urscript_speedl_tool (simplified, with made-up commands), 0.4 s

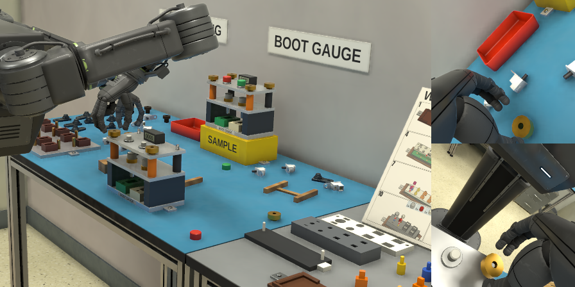R -213 400 1561, 0 100 0, -89 0 -45, 38, tips 13 14 105, 20 64 105, 6 65 105, -8 33 56, -18 33 50. L -232 506 2017, 0 100 0, -82 0 -58, 42, tips 12 -12 104, 19 -66 105, 5 -67 105, -8 -34 55, -18 -33 50. Base. Camera 549, 1 27 96, 100 -4 0

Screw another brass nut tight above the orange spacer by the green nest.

right: speedl(in_tool([0.000, 0.001, 0.017, 0.00, 0.00, 0.00]), a=5)
right: rq_move(184)
right: set_thumb([0.000, 0.013, 0.000])
right: set_index([0.000, -0.017, 0.000])
right: set_middle([0.000, -0.017, 0.000])
right: set_ring([0.000, 0.000, 0.000])
right: set_little([0.000, 0.000, 0.000])
left: speedl(in_tool([0.000, 0.000, 0.000, 0.00, 0.00, 0.00]), a=5)
left: rq_move(122)
left: set_thumb([0.000, 0.000, 0.000])
left: set_index([0.000, 0.000, 0.000])
left: set_middle([0.000, 0.000, 0.000])
left: set_ring([0.000, 0.000, 0.000])
left: set_little([0.000, 0.000, 0.000])
set_base([0.000, 0.000, 0.000])
